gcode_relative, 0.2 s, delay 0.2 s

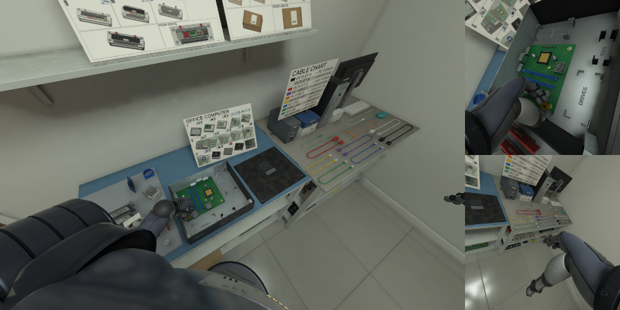R 410 -410 434, 0 0 -100, 100 0 0, 96, tips 15 -12 123, 21 106 124, 4 106 125, -13 107 122, -28 104 102. L 287 320 45, -20 -5 -98, -96 -21 21, 18, tips 15 -30 124, 23 -63 125, 6 -63 125, -10 -40 66, -22 -39 60. Base. Camera 122 28 787, 60 24 -76, 37 -93 0

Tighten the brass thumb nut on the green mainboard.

T2 G91 G1 X0.6 Y-0.4 Z0.3 A0.1 B0.0 C-24.1 S0.0
T2 M100 (thumb) 2.5 -24.2 -10.5
T2 M100 (index) -1.5 10.0 -4.0
T2 M100 (middle) -0.5 8.9 -5.0
T2 M100 (ring) 0.0 0.0 -3.0
T2 M100 (little) 0.7 0.0 -2.7
